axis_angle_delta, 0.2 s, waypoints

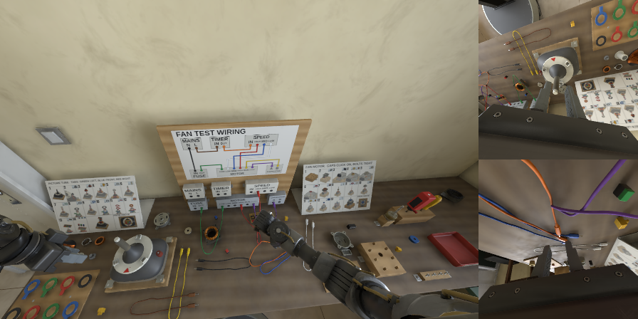R 424 -250 64, -10 -56 -82, 99 -17 -1, 28. L 326 449 352, 17 -10 -98, 47 88 0, 28. Base. Camera 134 -6 864, 74 -6 -67, -7 -100 0

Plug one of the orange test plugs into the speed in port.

right position: 0.0 -0.1 -0.3; rotation: 0.05 -0.89 -0.46 0.3
left position: 0.0 0.0 0.0
base: 0.0 0.0 0.0
